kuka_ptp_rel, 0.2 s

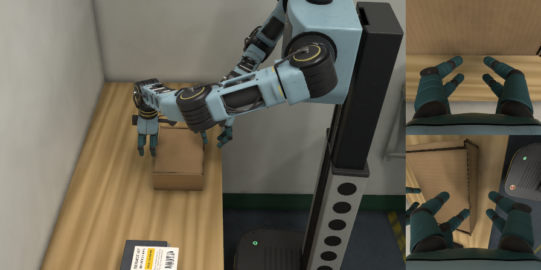R joints 24 24 -76 118 10 -93 -107, 325 -16 100, 34 4 -94, -93 -9 -35, 66, tips 19 -49 131, 19 34 131, -19 33 131, -19 -14 131. L joints 68 9 -97 61 71 -69 -28, 523 33 81, 7 1 -100, -9 100 0, 35, tips 19 25 131, 19 -26 131, -19 -26 131, -19 26 131. Torso joints 830. Base. Camera 207 1138 1045, 10 -77 -63, -99 -12 0

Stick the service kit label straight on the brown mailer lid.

R: PTP_REL {A1 3.44, A2 1.07, A3 5.79, A4 -2.68, A5 9.66, A6 -0.53, A7 -5.33}
R: GRIP(43.4)
R: SET_thumb({thumb_x 0.0, thumb_y 8.1, thumb_z 0.2})
R: SET_index({index_x 0.0, index_y -7.0, index_z 0.0})
R: SET_middle({middle_x 0.0, middle_y -6.8, middle_z 0.0})
L: PTP_REL {A1 2.59, A2 8.25, A3 -1.51, A4 14.44, A5 -4.56, A6 -0.36, A7 2.78}
L: GRIP(22.6)
L: SET_thumb({thumb_x 0.0, thumb_y -2.3, thumb_z 0.2})
L: SET_index({index_x 0.0, index_y 2.2, index_z 0.0})
L: SET_middle({middle_x 0.0, middle_y 2.2, middle_z 0.0})
L: SET_ring({ring_x 0.0, ring_y -2.2, ring_z 0.0})
